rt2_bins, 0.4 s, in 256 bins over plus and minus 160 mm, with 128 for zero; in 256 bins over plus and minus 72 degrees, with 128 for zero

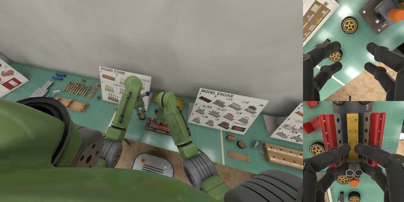R 386 20 150, 0 0 -100, -100 -1 0, 4, tips 18 -11 144, 18 9 143, -18 18 146, -18 -17 146. L 403 190 191, -1 0 -100, -71 -71 0, 38, tips 18 27 146, 18 -27 147, -18 -27 147, -18 27 147. Base. Camera 98 18 852, 50 13 -85, 26 -97 0

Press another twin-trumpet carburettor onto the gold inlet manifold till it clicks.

0 128 128 128 128 128 128 238 128 119 131 128 140 133 128 139 133 128 116 133 128 128 128 128 128 128 178 128 128 128 128 128 128 128 128 128 128 128 128 128 128 128
